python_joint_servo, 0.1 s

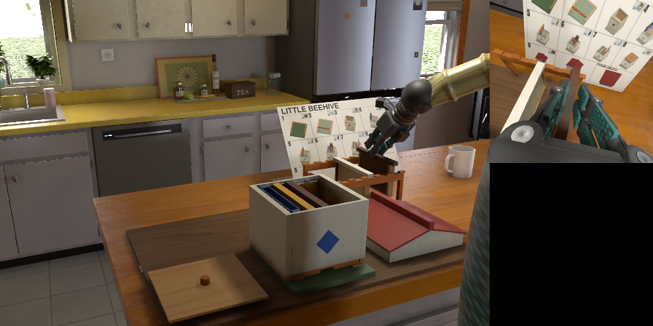R joints 126 48 39 104 64 39 72, 890 -331 181, 67 0 -74, -1 -100 -1, 18. Torso joints 770. Base. Camera -205 550 567, 88 -37 -30, -39 -92 -1
arm.servo_j([2.204, 0.834, 0.682, 1.820, 1.125, 0.683, 1.249])
arm.gripper.move(0.018)
torso.move(0.770)
base.move(0.000, 0.000, 0.000)

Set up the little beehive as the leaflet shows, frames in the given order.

arm.servo_j([2.273, 0.831, 0.684, 1.814, 1.233, 0.708, 1.165])
arm.gripper.move(0.013)
